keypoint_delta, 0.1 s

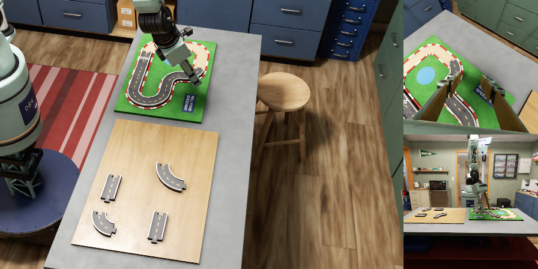R 25 1169 1363, 37 89 27, 42 10 -90, 66. Camera 1262, 4 74 67, 100 -5 0

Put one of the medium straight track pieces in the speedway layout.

R487496461527495493500498484
